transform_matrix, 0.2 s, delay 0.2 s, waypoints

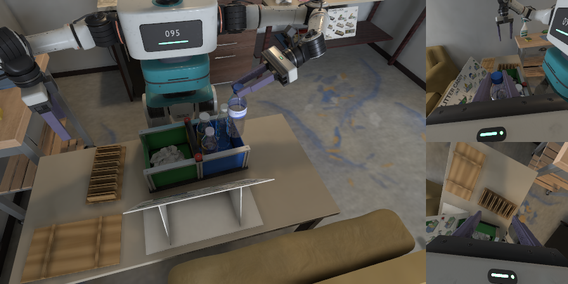R 367 -371 1083, 0 0 -100, -95 -30 0, 90. L 380 170 1149, 15 -91 -38, -99 -16 -1, 32. Base. Camera 928 -20 1616, -61 13 -79, 19 98 1
right matrix: 0.303 -0.953 -0.003 0.367 -0.953 -0.303 -0.001 -0.371 0.000 0.003 -1.000 1.083; gripper: 0.090
left matrix: 0.054 -0.987 0.149 0.380 -0.372 -0.159 -0.914 0.170 0.926 -0.006 -0.376 1.149; gripper: 0.032
base: 0.000 0.000 0.000

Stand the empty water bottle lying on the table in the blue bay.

right matrix: 0.296 -0.955 -0.004 0.366 -0.955 -0.296 -0.001 -0.371 0.000 0.004 -1.000 1.082
left matrix: 0.079 -0.973 0.217 0.380 -0.334 -0.231 -0.914 0.163 0.939 0.000 -0.343 1.121; gripper: 0.028
